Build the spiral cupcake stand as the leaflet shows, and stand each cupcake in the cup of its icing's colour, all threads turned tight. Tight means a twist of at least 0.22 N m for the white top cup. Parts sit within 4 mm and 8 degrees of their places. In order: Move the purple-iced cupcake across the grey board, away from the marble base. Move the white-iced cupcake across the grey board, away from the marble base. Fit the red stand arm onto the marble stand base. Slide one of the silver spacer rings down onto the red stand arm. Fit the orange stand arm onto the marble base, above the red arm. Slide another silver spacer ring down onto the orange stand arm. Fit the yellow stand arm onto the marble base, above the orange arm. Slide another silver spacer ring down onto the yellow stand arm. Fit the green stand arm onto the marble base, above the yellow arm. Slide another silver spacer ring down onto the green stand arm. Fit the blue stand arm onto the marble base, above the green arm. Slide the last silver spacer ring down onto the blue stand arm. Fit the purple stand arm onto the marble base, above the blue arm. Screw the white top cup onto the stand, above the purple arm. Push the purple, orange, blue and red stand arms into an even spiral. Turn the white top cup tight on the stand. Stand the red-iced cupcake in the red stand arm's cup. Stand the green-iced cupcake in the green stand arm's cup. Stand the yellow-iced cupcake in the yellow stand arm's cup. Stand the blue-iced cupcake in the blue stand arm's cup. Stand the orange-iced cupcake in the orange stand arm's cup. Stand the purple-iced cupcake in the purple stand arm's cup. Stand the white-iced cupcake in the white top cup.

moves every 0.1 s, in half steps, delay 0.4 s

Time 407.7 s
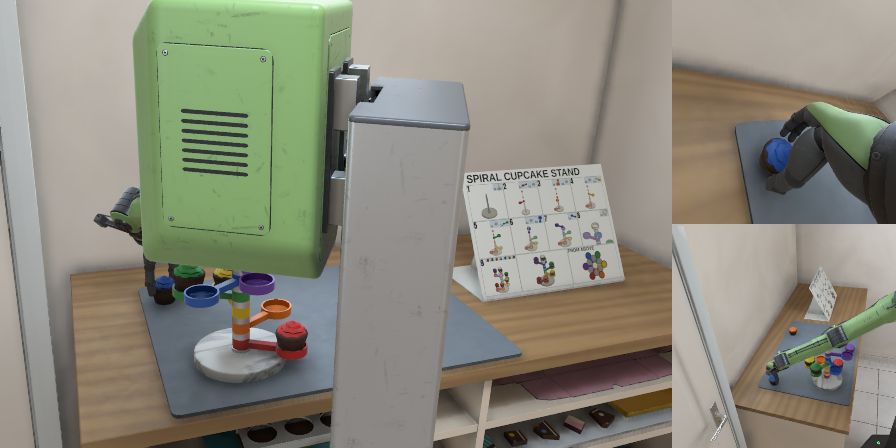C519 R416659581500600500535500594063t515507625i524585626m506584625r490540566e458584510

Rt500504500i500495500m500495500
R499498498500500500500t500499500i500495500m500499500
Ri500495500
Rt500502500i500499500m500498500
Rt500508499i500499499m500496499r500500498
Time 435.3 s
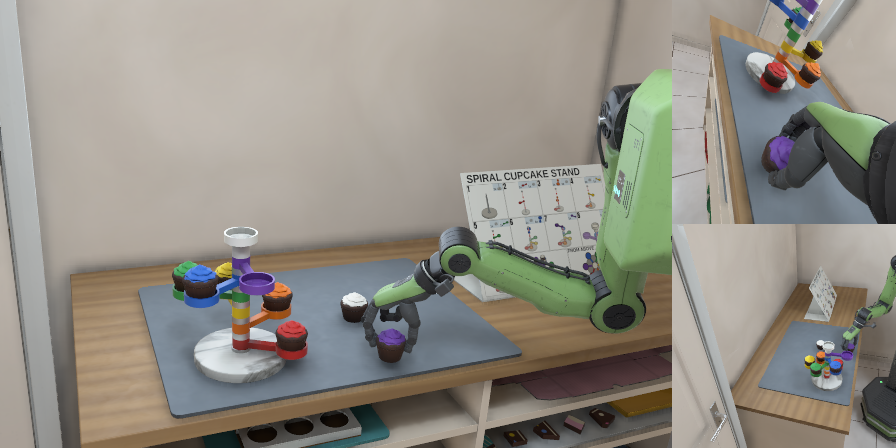C519 R530655527500600500407500536048t515513624i524576625m506575625r490540561e620628516

R436416481499490503500
R435416479499488503500
R436418477501486502500
R435418475501484502500
R435422473500484500500
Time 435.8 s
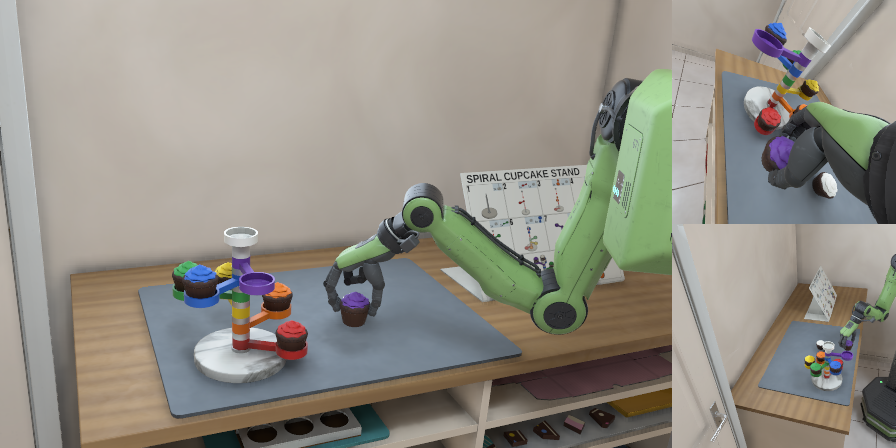C519 R511634522499600500404499529047t515514624i524576625m506575625r490541559e593625513

R430428468500482500500t500506499i499496500m500496499
R423438463501480502500
R423458458500480500500
R428478458500482500500
R440496462500484500500
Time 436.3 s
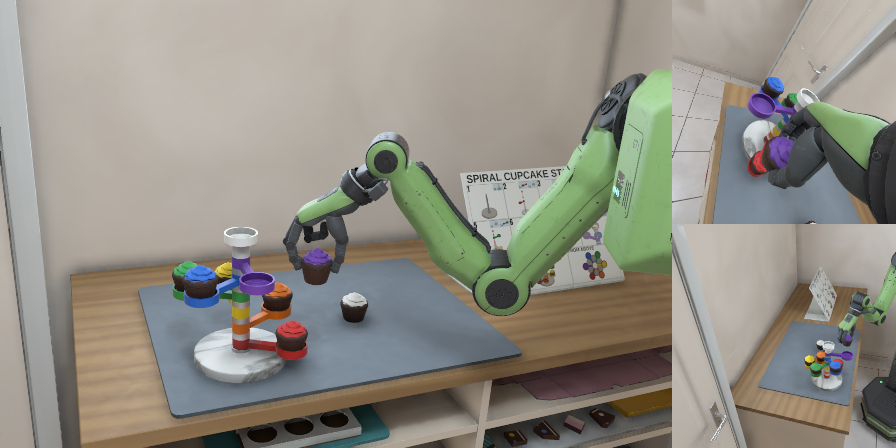C519 R493612516499600500401499515046t515514624i524575625m506575625r490541559e567613508

R455508470500488500500
R476510482500494500500
hold
hold
R500498500
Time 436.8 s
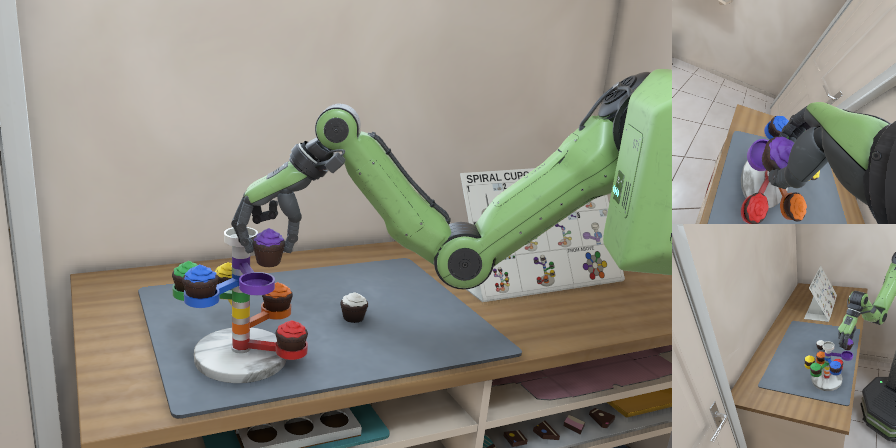C519 R474605506500600500400500498045t515514624i523574625m506574625r490541559e554602502

hold
hold
hold
hold
R501502497
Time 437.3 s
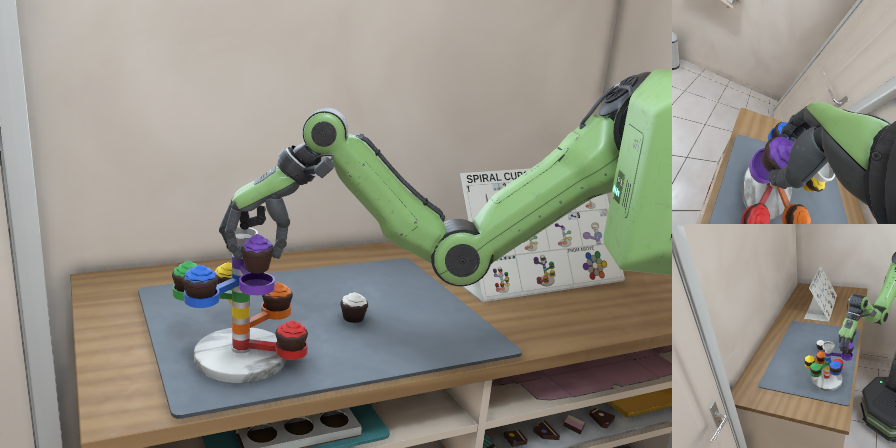C519 R473606504500600500400500496044t515515624i523574625m506573625r490541559e554602501

R498506496
R499514498t499505500i501497500m500498500
R500522500
R502526499
R502524499
